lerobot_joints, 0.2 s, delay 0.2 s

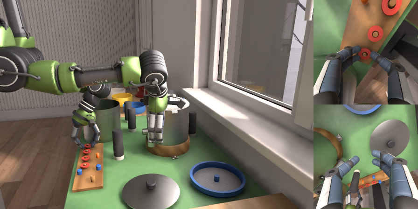R joints 4 14 80 38 -81 108, 584 -191 140, 0 0 -100, -40 -92 0, 29, tips 0 -24 145, 12 22 147, -12 22 146. L joints -27 -2 81 30 -106 50, 333 31 28, 0 0 -100, -93 -36 0, 21, tips 0 19 145, 12 -19 146, -12 -19 146. Torso joints 706. Base. Camera 450 -850 452, 18 94 -29, 98 -19 -1
{"right_j1.pos": 4.2, "right_j2.pos": 14.5, "right_j3.pos": 80.2, "right_j4.pos": 38.0, "right_j5.pos": -81.2, "right_j6.pos": 108.0, "right_grip.pos": 23, "right_thumb_x.pos": 0.0, "right_thumb_y.pos": -23.7, "right_thumb_z.pos": 145.3, "right_index_x.pos": 11.5, "right_index_y.pos": 22.1, "right_index_z.pos": 146.6, "right_middle_x.pos": -11.5, "right_middle_y.pos": 22.2, "right_middle_z.pos": 146.4, "left_j1.pos": -27.4, "left_j2.pos": -1.6, "left_j3.pos": 80.9, "left_j4.pos": 30.0, "left_j5.pos": -105.9, "left_j6.pos": 49.8, "left_grip.pos": 17, "left_thumb_x.pos": 0.0, "left_thumb_y.pos": 18.8, "left_thumb_z.pos": 144.6, "left_index_x.pos": 11.5, "left_index_y.pos": -19.0, "left_index_z.pos": 146.0, "left_middle_x.pos": -11.5, "left_middle_y.pos": -19.3, "left_middle_z.pos": 146.3, "t1.pos": 706.2, "forward.pos": 0.0, "left.pos": 0.0, "turn_left.pos": 0.0}

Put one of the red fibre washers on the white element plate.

{"right_j1.pos": 4.2, "right_j2.pos": 14.4, "right_j3.pos": 80.2, "right_j4.pos": 38.0, "right_j5.pos": -81.2, "right_j6.pos": 108.0, "right_grip.pos": 23, "right_thumb_x.pos": 0.0, "right_thumb_y.pos": -23.4, "right_thumb_z.pos": 145.2, "right_index_x.pos": 11.5, "right_index_y.pos": 22.2, "right_index_z.pos": 146.6, "right_middle_x.pos": -11.5, "right_middle_y.pos": 21.6, "right_middle_z.pos": 146.3, "left_j1.pos": -26.7, "left_j2.pos": -4.1, "left_j3.pos": 93.1, "left_j4.pos": 32.3, "left_j5.pos": -111.2, "left_j6.pos": 57.4, "left_grip.pos": 5, "left_thumb_x.pos": 0.0, "left_thumb_y.pos": 14.2, "left_thumb_z.pos": 143.1, "left_index_x.pos": 11.5, "left_index_y.pos": -14.0, "left_index_z.pos": 145.2, "left_middle_x.pos": -11.5, "left_middle_y.pos": -14.4, "left_middle_z.pos": 145.4, "t1.pos": 706.3, "forward.pos": 0.0, "left.pos": 0.0, "turn_left.pos": 0.0}
